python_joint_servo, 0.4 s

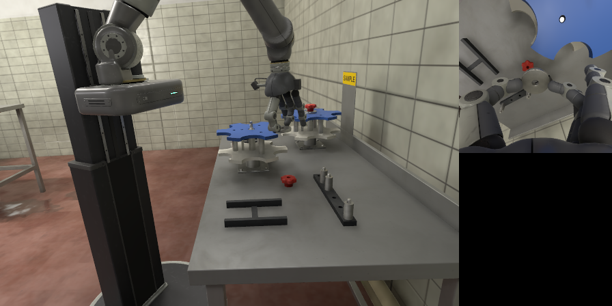R joints -35 31 -7 118 1 35 -70, 477 240 191, 2 4 -100, 15 99 4, 46, tips 0 -36 159, 30 101 174, 0 33 161, -30 95 176. Torso joints 882. Base. Camera 775 -623 401, -48 82 -30, 87 48 -7
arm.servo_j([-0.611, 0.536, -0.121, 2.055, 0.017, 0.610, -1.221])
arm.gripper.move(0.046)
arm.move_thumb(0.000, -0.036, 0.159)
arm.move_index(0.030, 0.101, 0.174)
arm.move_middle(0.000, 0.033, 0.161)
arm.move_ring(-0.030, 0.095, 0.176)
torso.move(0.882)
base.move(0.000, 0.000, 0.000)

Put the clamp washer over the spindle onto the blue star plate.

arm.servo_j([-0.845, 0.406, -0.145, 2.184, 0.029, 0.603, -1.022])
arm.gripper.move(0.031)
arm.move_thumb(0.000, -0.026, 0.155)
arm.move_index(0.030, 0.100, 0.175)
arm.move_middle(0.000, 0.020, 0.155)
torso.move(0.884)
